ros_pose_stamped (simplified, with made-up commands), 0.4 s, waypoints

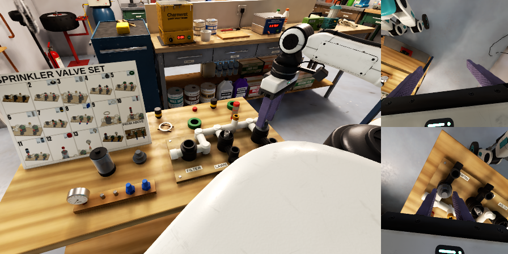R 220 -581 109, 1 0 -100, 17 98 0, 47. L 346 440 338, 0 0 -100, 0 100 0, 128. Base. Head -50 42. Camera 124 -64 488, 48 -57 -67, -77 -64 0
right_pose: {position: {x: 0.2202, y: -0.5814, z: 0.1087}, orientation: {x: 0.087, y: 0.996, z: 0.000, w: 0.003}}
right_gripper: {position: 0.0465}
left_pose: {position: {x: 0.3456, y: 0.4397, z: 0.3382}, orientation: {x: 0.000, y: 1.000, z: 0.000, w: 0.000}}
left_gripper: {position: 0.1280}
base: {forward: 0.0000, left: 0.0000, turn_left: 0.000}
head: {pan: -0.874, tilt: 0.731}

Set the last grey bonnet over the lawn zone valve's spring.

right_pose: {position: {x: 0.2395, y: -0.5563, z: 0.1358}, orientation: {x: 0.087, y: 0.996, z: 0.000, w: 0.003}}
left_pose: {position: {x: 0.3456, y: 0.4398, z: 0.3382}, orientation: {x: 0.000, y: 1.000, z: 0.000, w: 0.000}}
head: {pan: -0.872, tilt: 0.732}
